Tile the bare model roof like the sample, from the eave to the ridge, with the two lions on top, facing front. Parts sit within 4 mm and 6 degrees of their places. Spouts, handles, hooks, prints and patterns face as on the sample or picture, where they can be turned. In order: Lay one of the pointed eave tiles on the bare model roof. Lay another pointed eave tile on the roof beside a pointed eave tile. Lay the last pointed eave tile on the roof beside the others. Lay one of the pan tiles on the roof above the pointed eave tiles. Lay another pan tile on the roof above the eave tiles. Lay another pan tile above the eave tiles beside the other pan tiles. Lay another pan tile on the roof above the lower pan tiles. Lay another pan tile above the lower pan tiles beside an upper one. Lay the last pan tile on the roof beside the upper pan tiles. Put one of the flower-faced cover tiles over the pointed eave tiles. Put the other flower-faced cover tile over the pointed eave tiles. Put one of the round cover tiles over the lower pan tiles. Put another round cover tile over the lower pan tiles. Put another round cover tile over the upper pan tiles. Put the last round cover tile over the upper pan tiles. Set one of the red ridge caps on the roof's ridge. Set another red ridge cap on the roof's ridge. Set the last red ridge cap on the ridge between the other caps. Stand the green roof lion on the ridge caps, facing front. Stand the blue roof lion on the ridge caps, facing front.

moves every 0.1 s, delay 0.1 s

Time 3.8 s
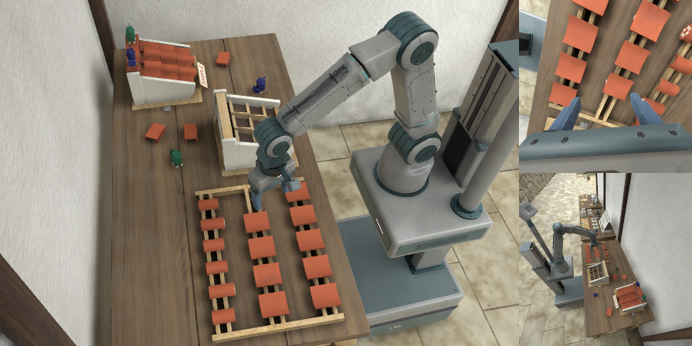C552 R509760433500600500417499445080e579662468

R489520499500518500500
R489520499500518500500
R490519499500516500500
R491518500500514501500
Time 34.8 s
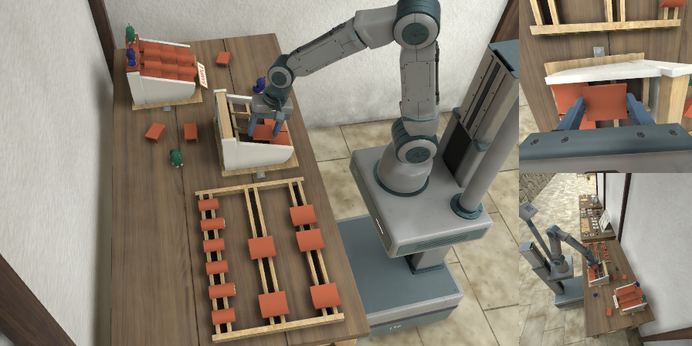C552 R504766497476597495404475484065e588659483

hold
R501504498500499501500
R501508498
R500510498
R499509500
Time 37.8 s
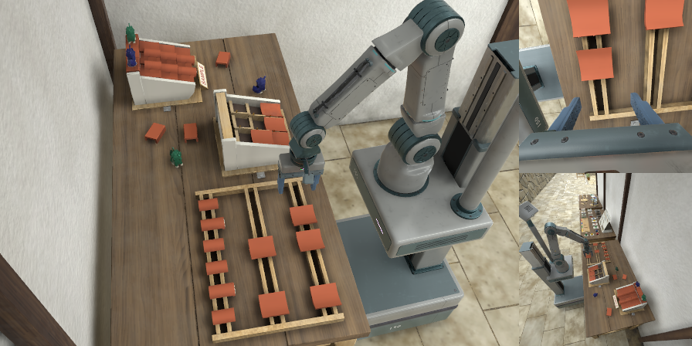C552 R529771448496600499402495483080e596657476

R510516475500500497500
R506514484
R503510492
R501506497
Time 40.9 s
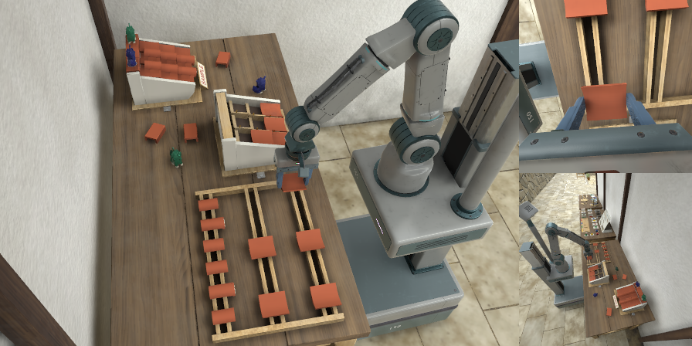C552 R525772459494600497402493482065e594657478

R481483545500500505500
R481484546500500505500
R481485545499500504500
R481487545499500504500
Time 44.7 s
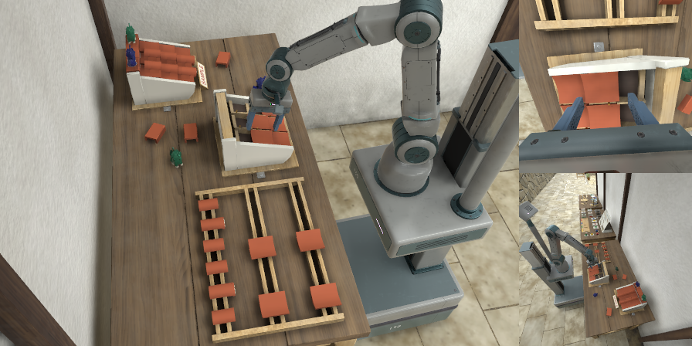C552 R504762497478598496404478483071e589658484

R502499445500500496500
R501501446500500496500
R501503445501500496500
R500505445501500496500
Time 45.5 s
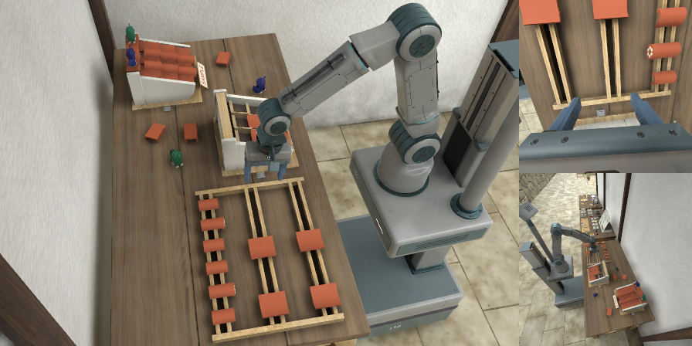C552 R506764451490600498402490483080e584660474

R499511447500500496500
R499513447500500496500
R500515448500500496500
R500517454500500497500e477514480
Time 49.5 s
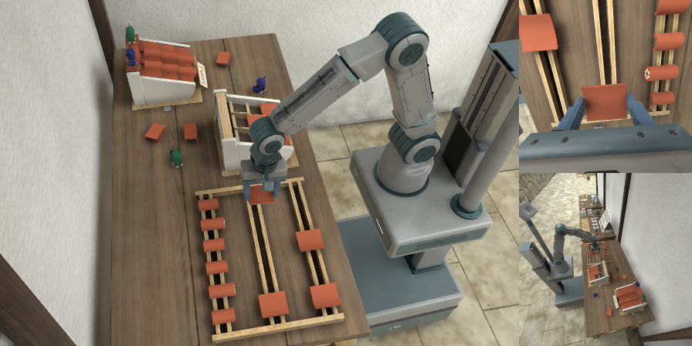C552 R504766444493600498402493483065e578662471

R498489552500500503500
R498489551500500503500
R497490552500500503500
R497492552500500503500
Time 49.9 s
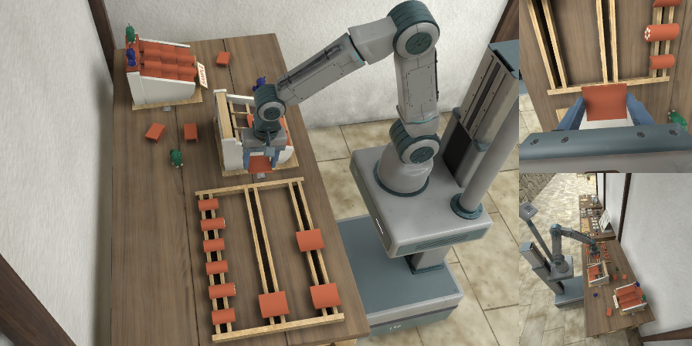C552 R502761466488599497402488482065e585660478

R497493552499500504500
R498494552500500504500
R498495553500501503500
R497497553500501503500
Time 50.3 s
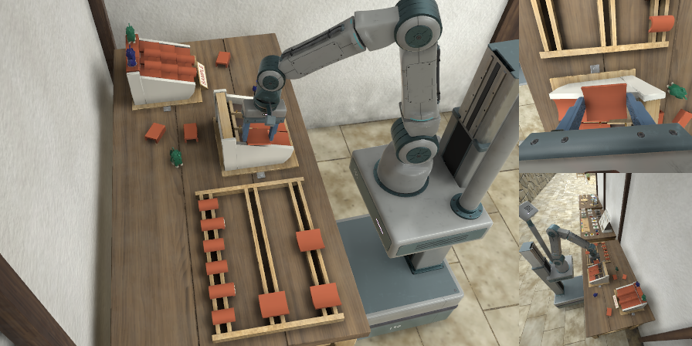C552 R501758488483598496403482482065e588659482

R497499553500500503500
R498502552500500503500
R498505551499500503500
R498510545499500503500
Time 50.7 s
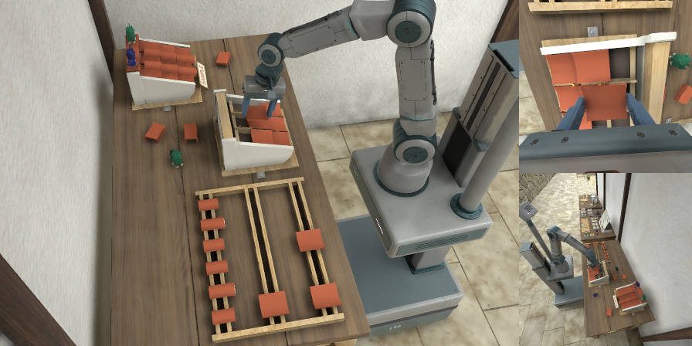C552 R500757511479598496404478483065e585660487

R498514536500500502500
R498516523
R499515513500500501500
R500511506
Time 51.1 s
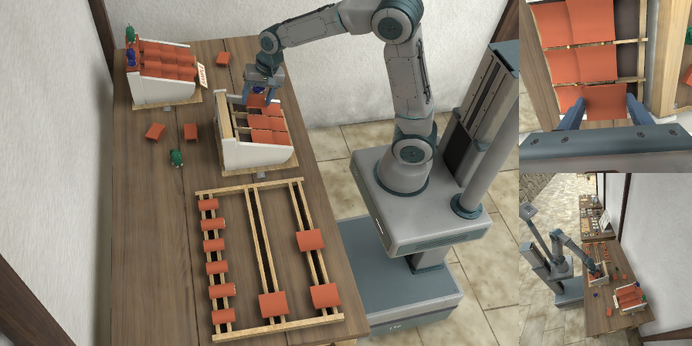C552 R499763527476597495405476483065e579662492

R501507502
hold
hold
hold
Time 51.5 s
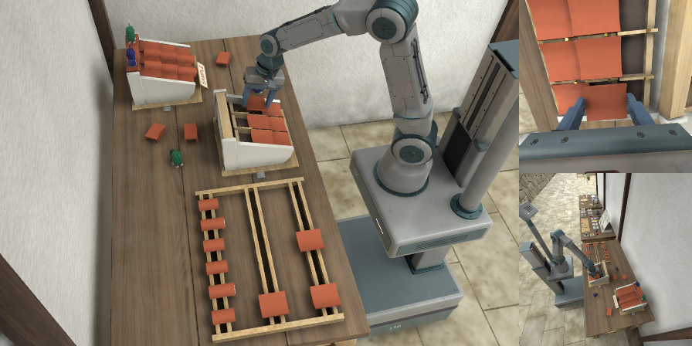C552 R499766528475597495405475483065e577663493

R499503500
R499507500
R499509500
R500508500
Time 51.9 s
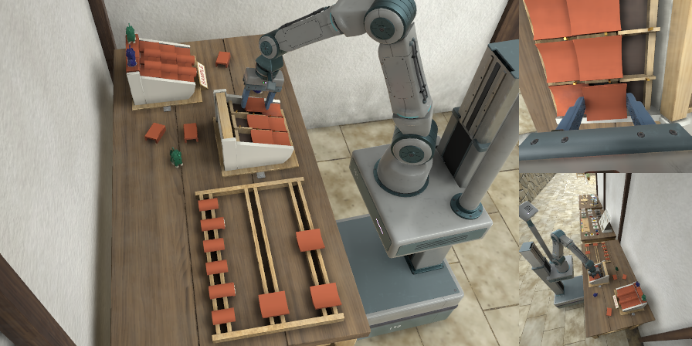C552 R498768528475597495405475483065e576663494

R500507500
R500506500
hold
hold
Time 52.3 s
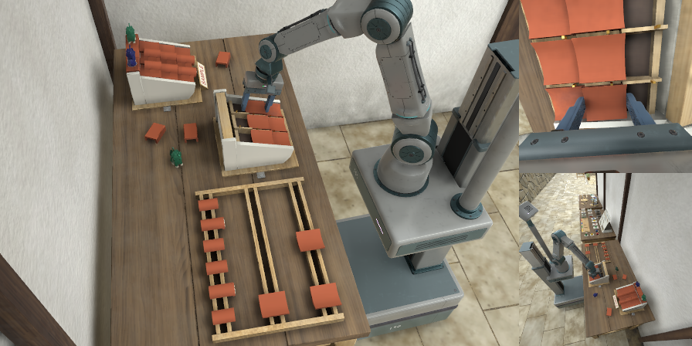C552 R498771528475597495405475483065e575664494

R500500500
hold
R500500500500500500510
R500500500500500500506
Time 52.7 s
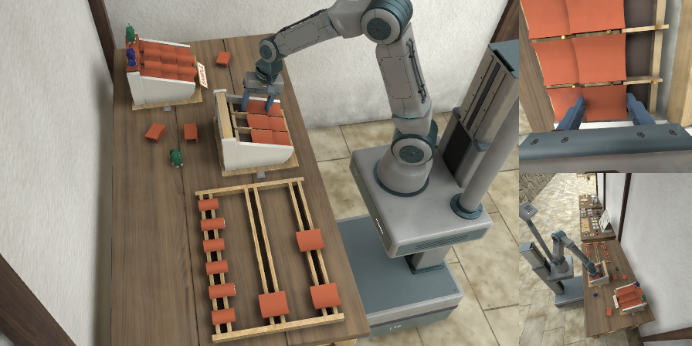C552 R498771528475597495405475483066e575664494

hold
hold
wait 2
R503492497
R507484493
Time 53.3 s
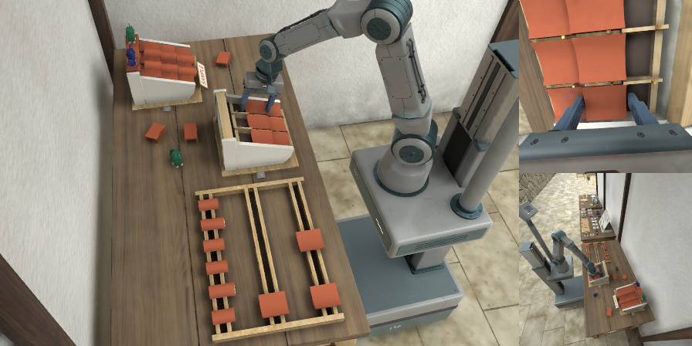C552 R498771528475597495405475483071e575664494

R512480481501500499500
R515482469
R517487457500500497500
R519492451500500496509
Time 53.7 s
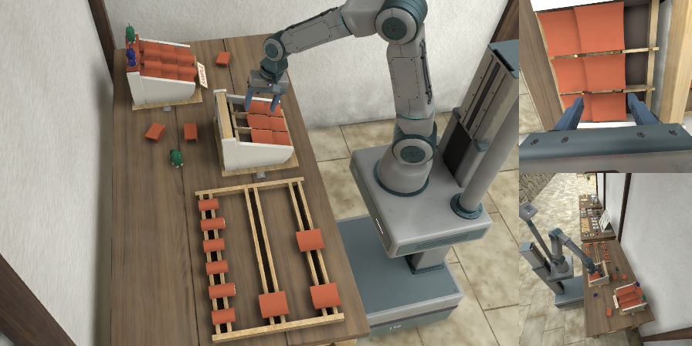C552 R503764521476597496405476483071e583660490

R519497448501500496500
R518499447501500497500
R518501447500500496500
R517504447500500496500
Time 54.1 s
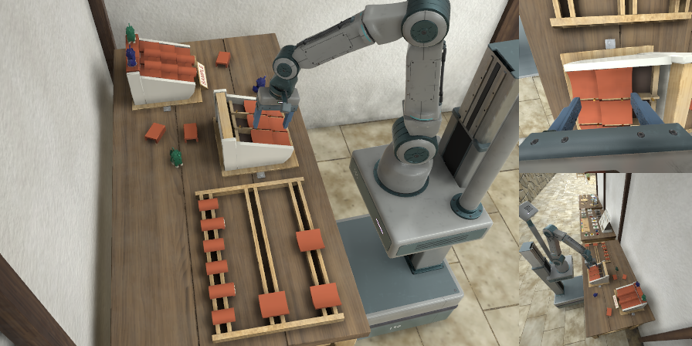C552 R511762499481598497403481483080e594658484

R517505447500500496500
R517505448500500496500
R516506448500500496500
R516507447500500496500
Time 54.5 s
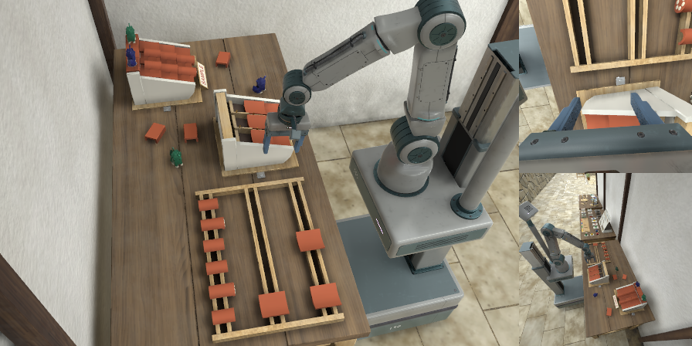C552 R519764477487599497402486483080e599657481

R516508447501500496500
R516509448500500496500
R516510448500500497500
R516510448500500497500
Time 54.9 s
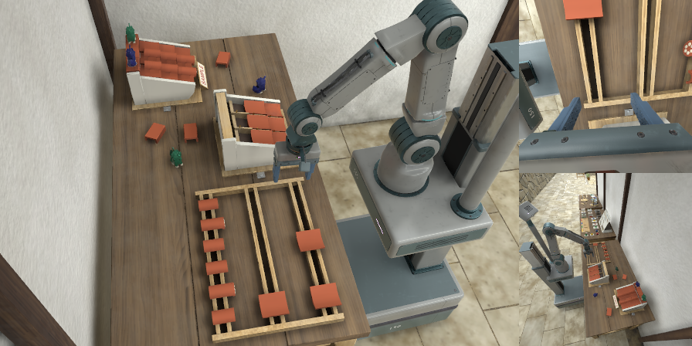C552 R527768452493600498402493483080e596657476

R516511447500499496500
R515512449500499496500
R513513454500500497500
R511513462e481506487
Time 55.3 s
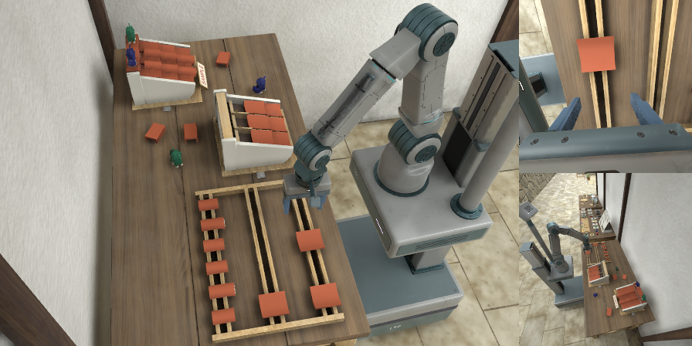C552 R533772432497600499402497482080e591659471

R508512472500500499500
R506510481
R503508489
R501505495
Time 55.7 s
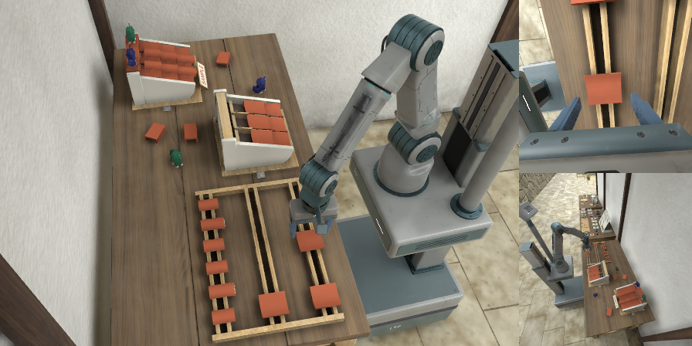C552 R537777419499600500402499483080e584661466

hold
R500501500
hold
hold
hold
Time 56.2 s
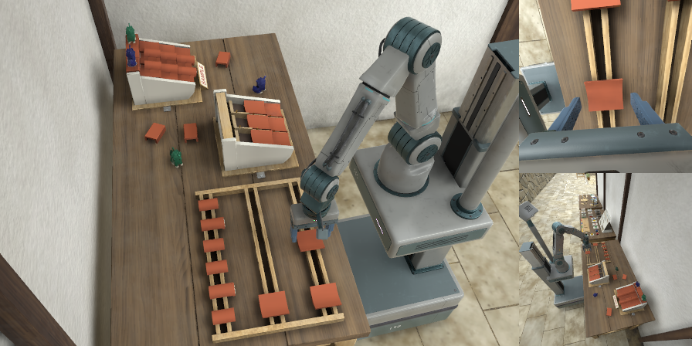C552 R537779418499600500402499482080e583661465

hold
R501506501499500500500
R502513501
R501516501
R501514501
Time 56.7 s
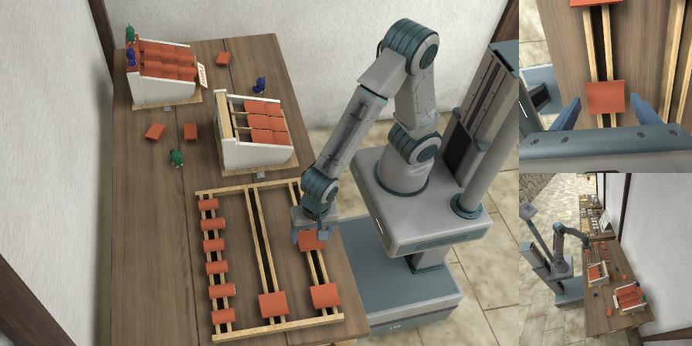C552 R537782418499600499402499483080e582662465

R501509501
R500504500
hold
hold
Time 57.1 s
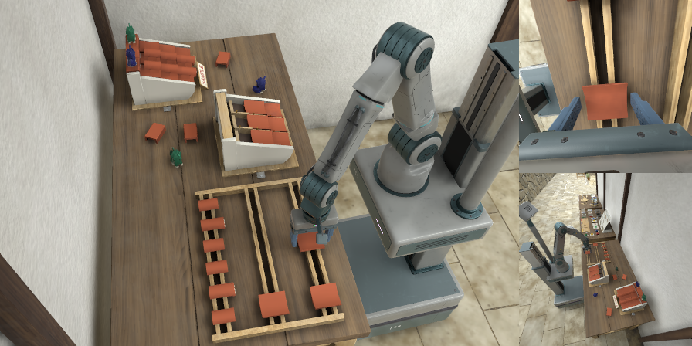C552 R537786418499600499402499482080e579663463

R500500500500500500474
hold
hold
hold
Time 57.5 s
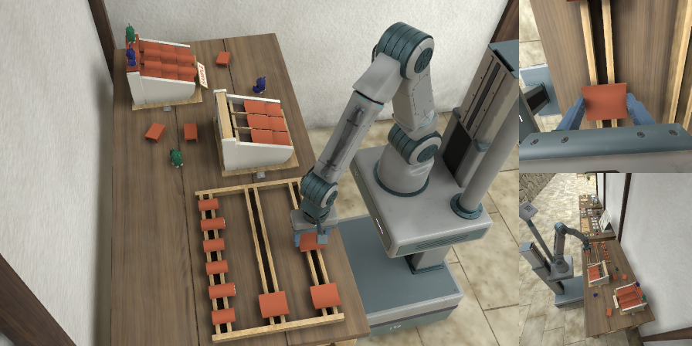C552 R537786418499600499402499482065e579663463

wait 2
R498492503
R496484508
R492478518500500501500
R486477527499500502500
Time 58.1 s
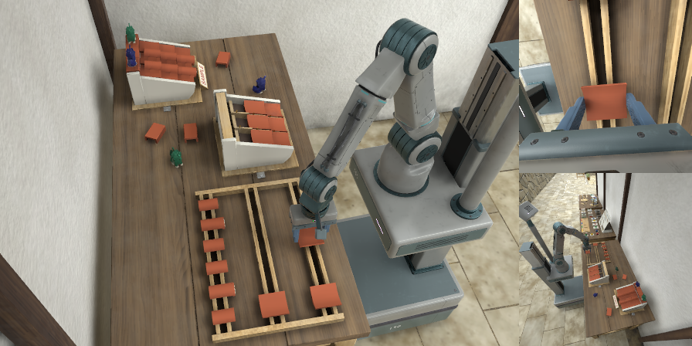C552 R536781421499600499402499482065e581662465

R481478536499500504500
R478480542500500506500
R477482544500500506500
R477483545499500506500
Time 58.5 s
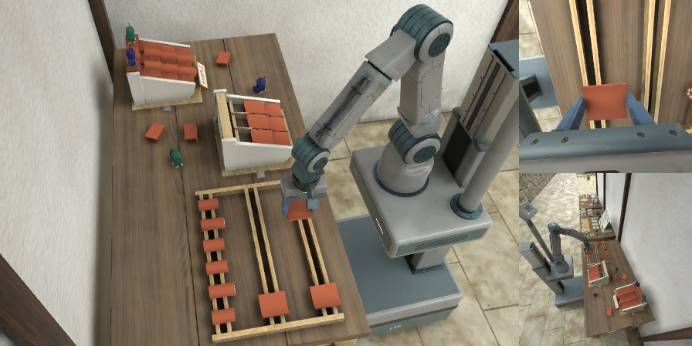C552 R528772436492600498402492482065e589659472

R476485546499500506500
R476486546500500506500
R475487546500500506500
R475488546499500506500
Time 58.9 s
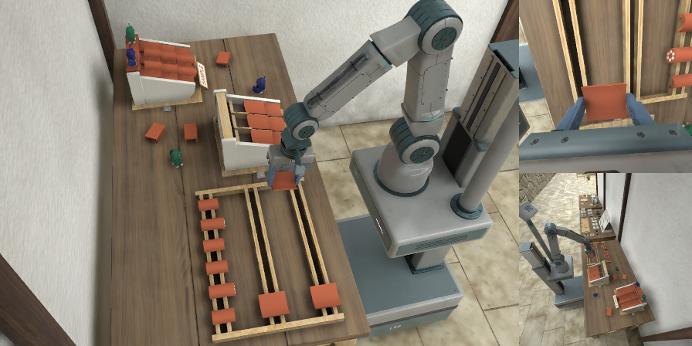C552 R517766456484599496403484482065e595657477

R476489546499500506500
R475490546499501507500
R475491546499501507500
R476493546500500506500
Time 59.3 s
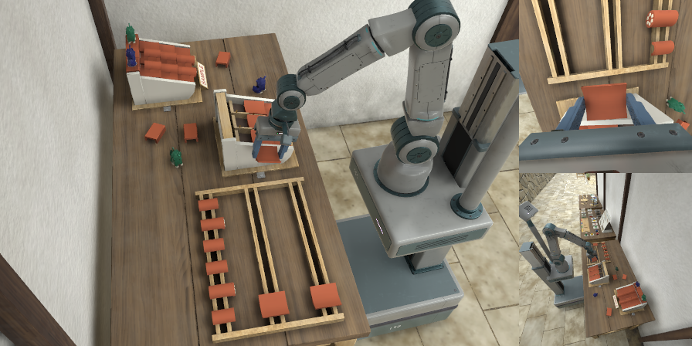C552 R507761475475597494405474483065e596657480

R477495541500500505500
R480498535500500504500
R485501526500500503500
R489504518
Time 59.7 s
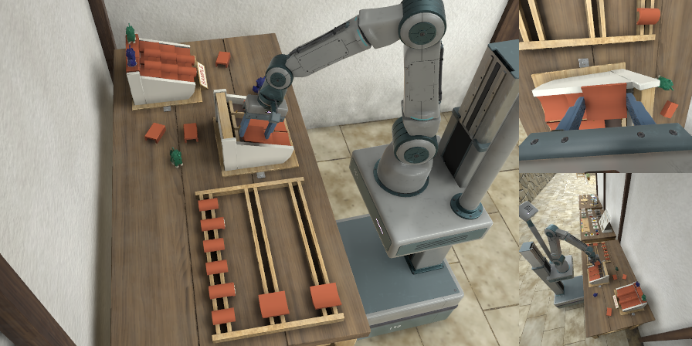C552 R497760492468595494407468483065e591658483

R494505509500500501500
R497504504
R499502501
hold
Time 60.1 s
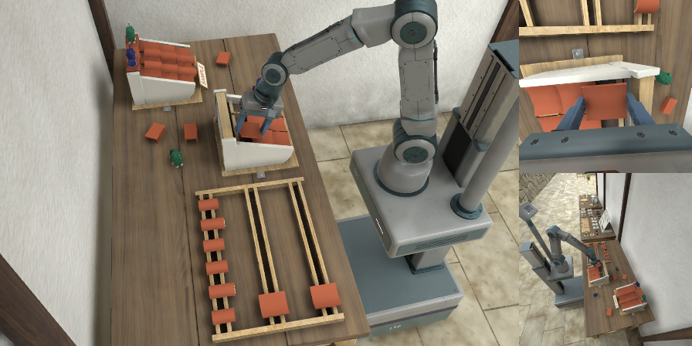C552 R495761495467594494407467483065e587659485

hold
hold
R499503499
R499507499499500499500
R499509499
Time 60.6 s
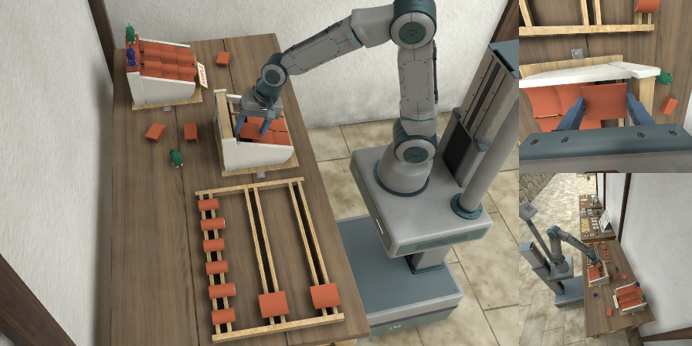C552 R495762495467594494407467483065e586659485

R499508500500500500500
R499507499
R499505499
R499503500
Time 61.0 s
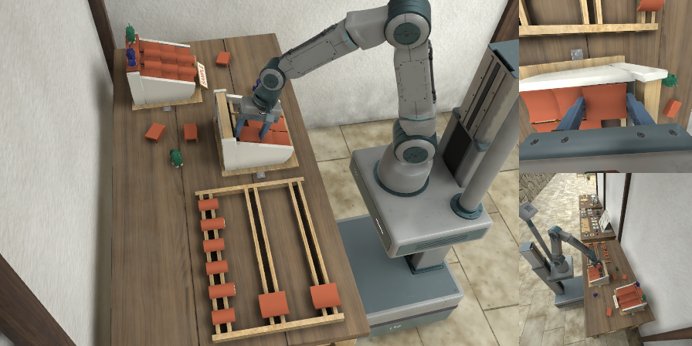C552 R494766495468594494407467484065e584660485

hold
hold
R500500500500500500510
R500501500500500500506
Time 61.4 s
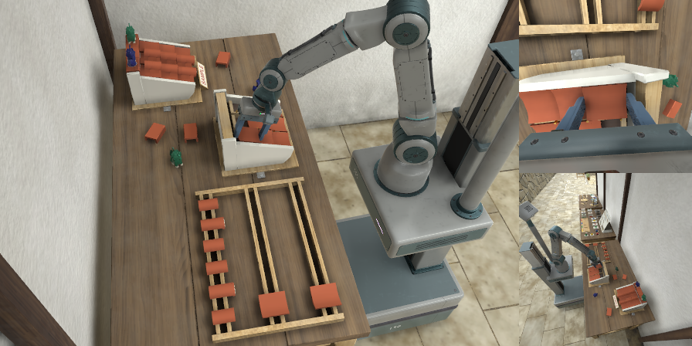C552 R494766495468594494407467483065e583660485

hold
R500500500
hold
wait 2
R501498500499500504500
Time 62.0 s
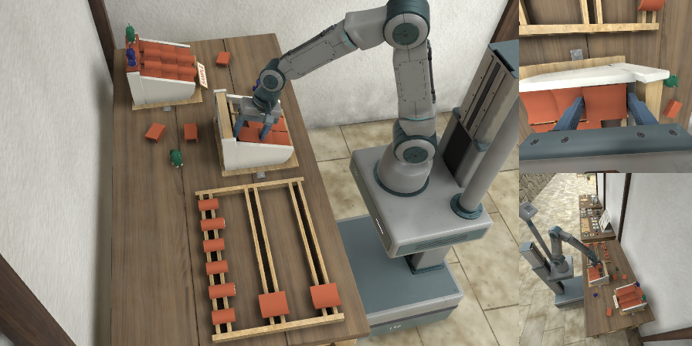C552 R494766495468594494407467483071e583660485

R501496500499501508500
R501496500499501507500
hold
hold
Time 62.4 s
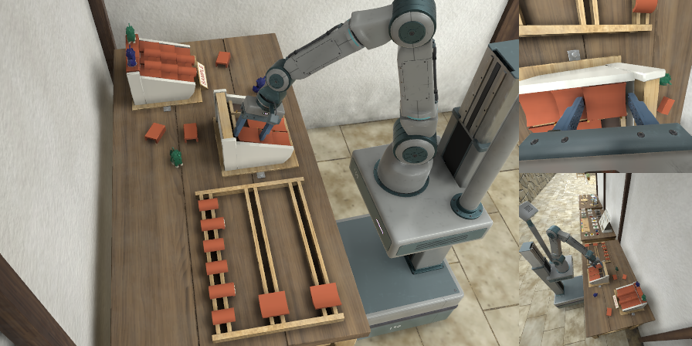C552 R494765495460592493410460485071e586659485

hold
R500500499500500500487
hold
hold
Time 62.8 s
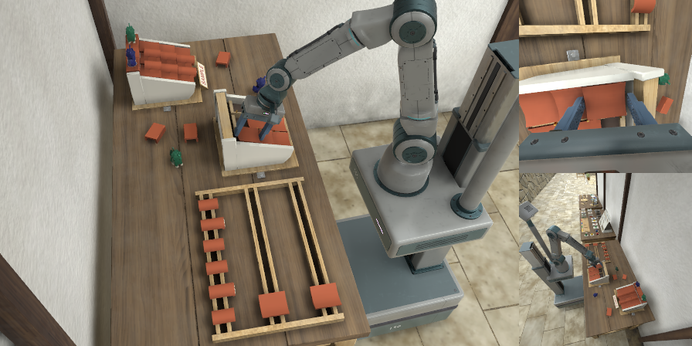C552 R494765495460591493410459485058e587659485

hold
R499500500
R496499500
R495499500
hold
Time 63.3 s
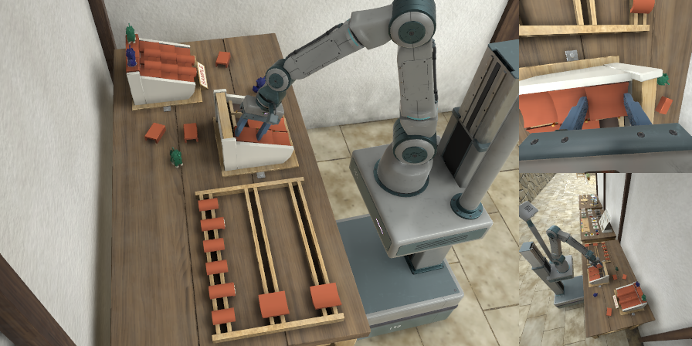C552 R493765495460591493410459485058e586659485

hold
hold
R504493497
R508485492
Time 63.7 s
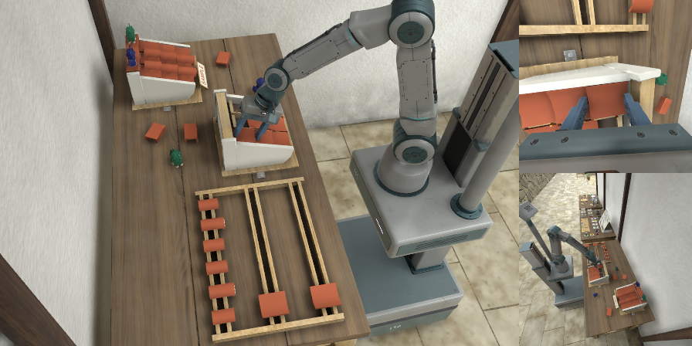C552 R493764494460591492410459485058e587659485

R511482481500500499500
R512485469501500497500
R511491457501500496500
R511495450501500495522
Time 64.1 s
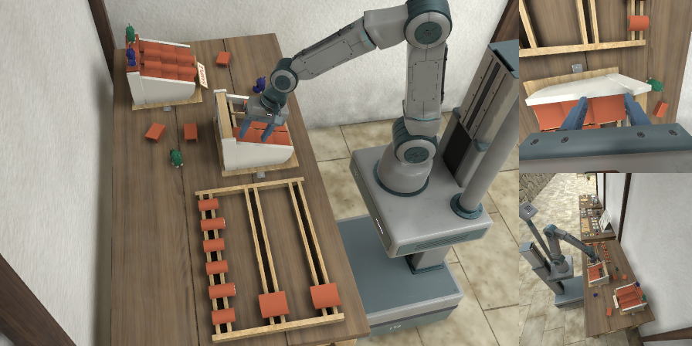C552 R498758485462592493409462485058e593658483

R510500447501500495500
R509502447501500494500
R508504447500500494500
R506505447500500495500
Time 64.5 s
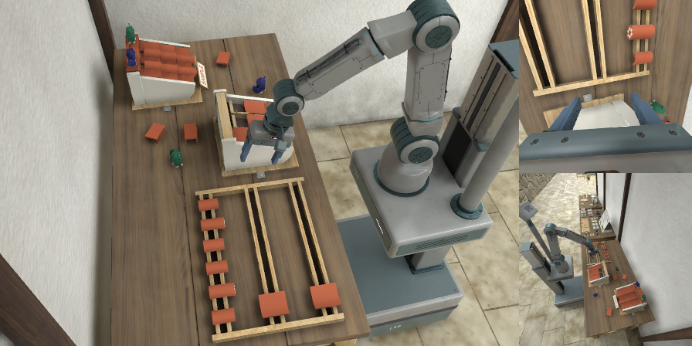C552 R502758459471595494406470484080e593658478

R507506447501500495500
R506507447501500494500
R506508447501500494500
R506509447500500495500
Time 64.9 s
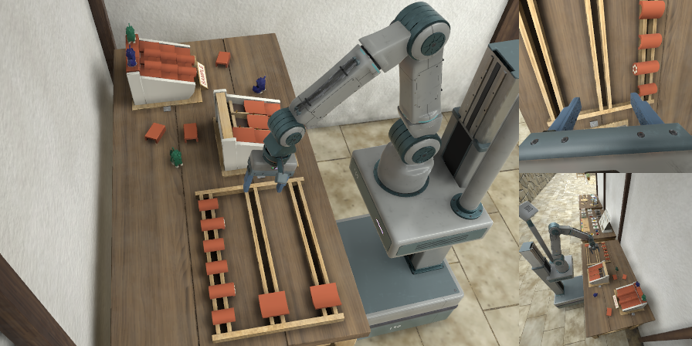C552 R505761440478597496404477484080e588659474

R506509447500499495500e476509484
R506509448501499494500
R505510449501500494500
R506511447500500495500
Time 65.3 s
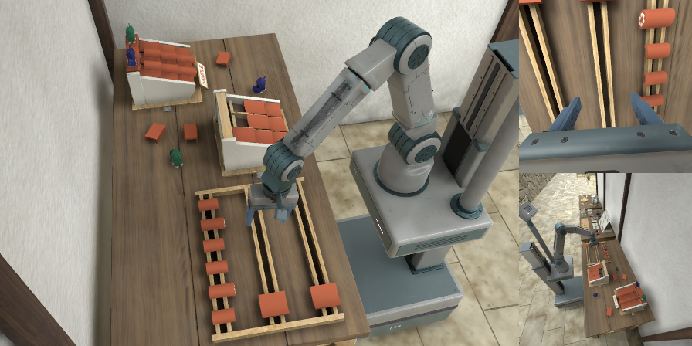C552 R508765415487599497402487483080e576664464

R505511447500500495500
R505512448500500495500
R505513448501500495500
R505514450501500495500
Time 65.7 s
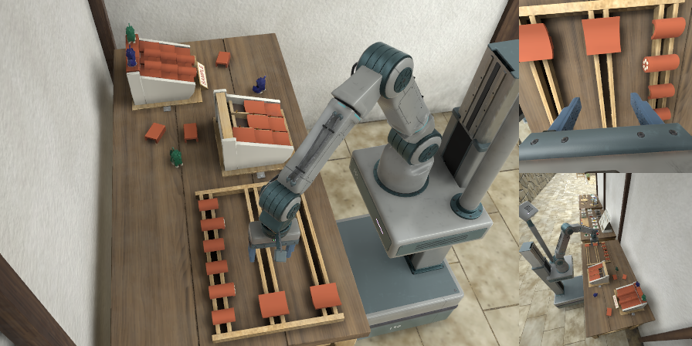C552 R511770395494600498402494483080e568670455

R504514455500500496500
R503514462500500497500
R502512473500500498500e488517483
R501511481
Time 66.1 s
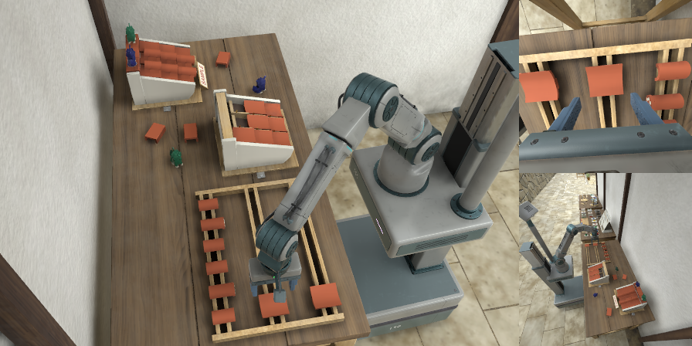C552 R513776376500600499401500483080e560681441

R501507490
R501505495
hold
hold
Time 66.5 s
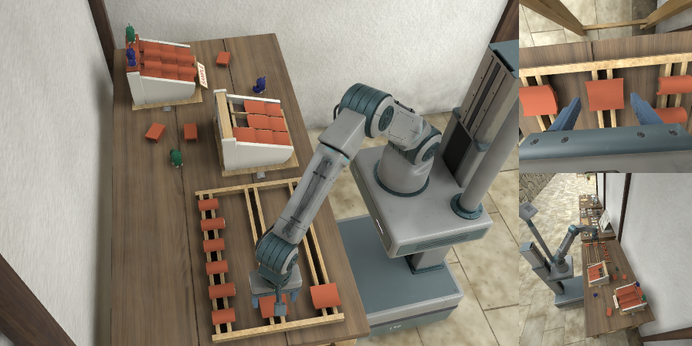C552 R513778373500600499401500483080e559683439

hold
hold
R501507500
R502513500
R501516500500499500500
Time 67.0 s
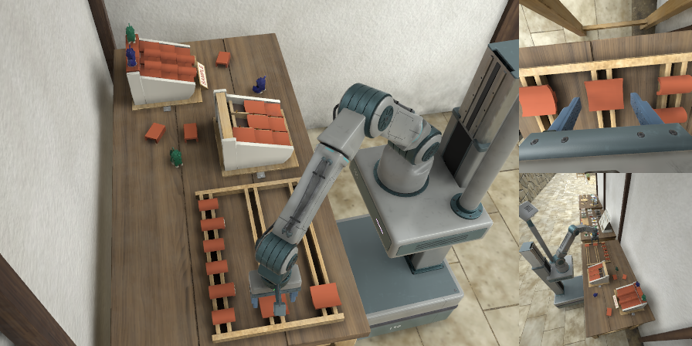C552 R513779373500600499401500483080e559683438

R501513501
R500509500
R500505500
hold
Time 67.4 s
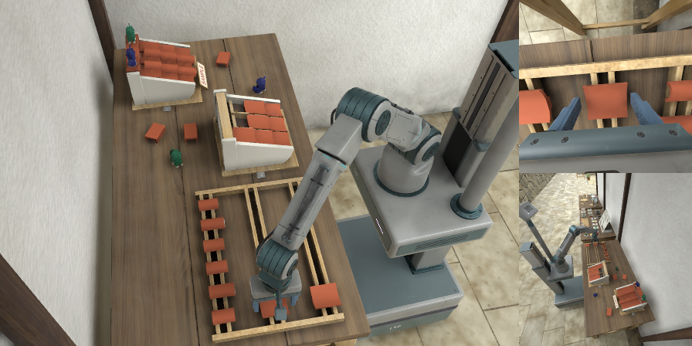C552 R513785373500600499402500482080e557685437

hold
R500499500500500500474
hold
R500500500
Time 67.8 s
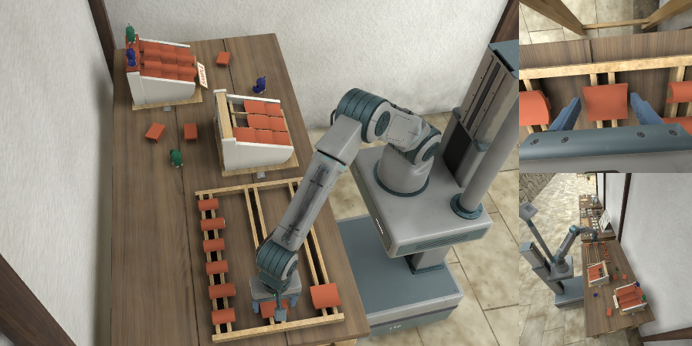C552 R513785373500600499402500482071e557685437

hold
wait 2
R500491503
R499482509
R498475520
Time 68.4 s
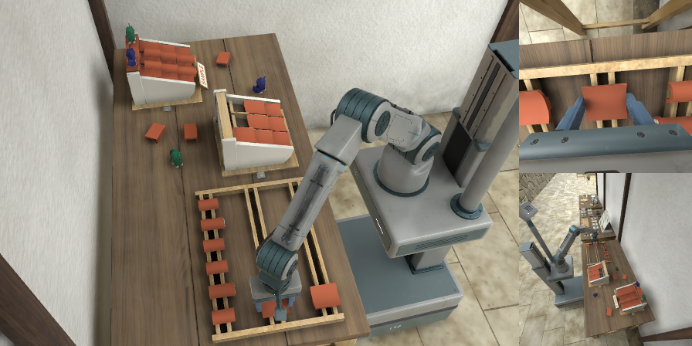C552 R513784373500600499402500482065e558684437

R496473531500500501500
R495473542500500503500
R494475550499500504500
R494479553499500504500
